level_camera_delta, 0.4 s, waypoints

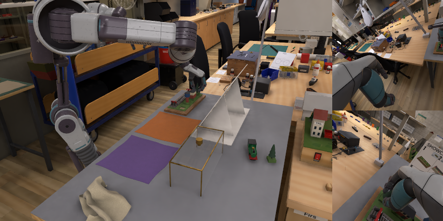R 178 587 1521, 2 100 6, 94 0 -33, 13, tips 21 40 153, 34 72 155, 9 75 155. L -207 378 1847, 0 100 0, -90 0 -44, 35, tips 21 -20 153, 21 -96 155, 9 -54 93. Base. Camera 1506, -1 44 90, 100 3 0

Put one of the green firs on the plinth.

R499503500500500500487t501504499i499497499m500498499 L500500500t500500500i500500500m500500499 B500500500
